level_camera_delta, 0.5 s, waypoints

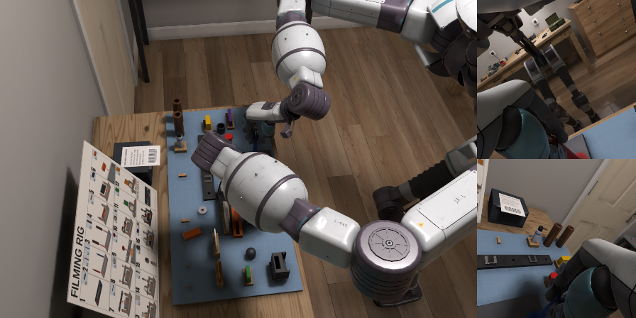R 70 1053 883, -7 100 2, -82 -7 57, 3, tips 20 46 153, 34 69 155, 8 69 154. L 89 1051 674, 8 100 4, -97 9 -23, 2, tips 22 -47 153, 34 -67 155, 9 -71 155. Base. Camera 1167, 1 79 61, 100 -1 0

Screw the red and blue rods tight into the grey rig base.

R500499500503512500497t505510497i499494497m500498499 L500499500498512499498t497494498i499503499m500506498 B500500500
